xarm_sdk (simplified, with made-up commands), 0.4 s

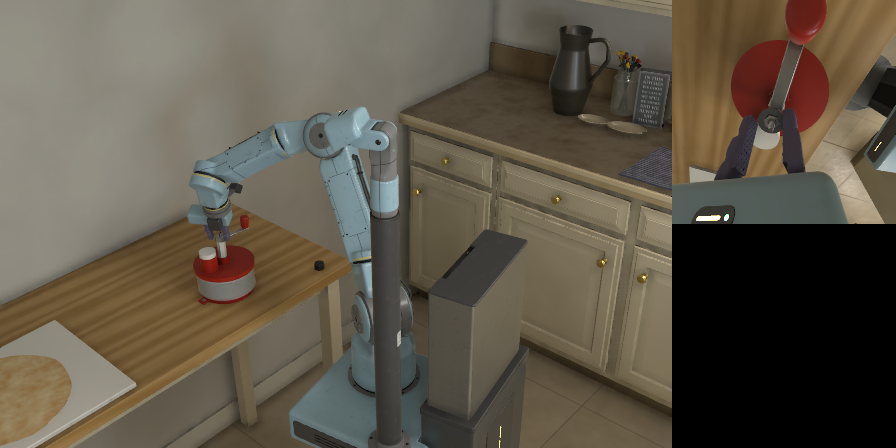R 550 -53 164, 9 -23 -97, -93 -36 -1, 31. Base. Camera -697 1260 1222, 49 -71 -50, -84 -54 -5
arm.set_servo_cartesian([550.5, -53.4, 164.0, -179.6, -14.3, -69.3])
arm.set_gripper_position(371)
base.move(0.0, 0.0, 0.0)

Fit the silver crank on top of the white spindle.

arm.set_servo_cartesian([548.3, -53.8, 168.0, -179.5, -14.4, -69.3])
arm.set_gripper_position(460)
